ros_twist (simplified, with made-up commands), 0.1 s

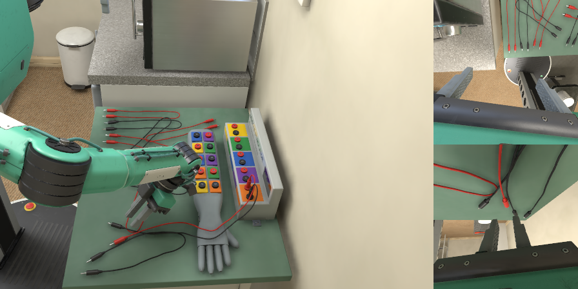R 520 -202 75, -53 -41 -75, 62 -79 -1, 25. L 321 328 412, 0 0 -100, 0 -100 0, 110. Camera 731 -821 931, -2 74 -67, 99 12 10

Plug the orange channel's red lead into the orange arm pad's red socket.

right_twist: {linear: {x: -0.011, y: -0.006, z: -0.012}, angular: {x: -0.06, y: 0.00, z: 0.00}}
right_gripper: {position: 0.025}
left_twist: {linear: {x: 0.000, y: 0.001, z: 0.000}, angular: {x: 0.00, y: 0.00, z: 0.00}}
left_gripper: {position: 0.110}
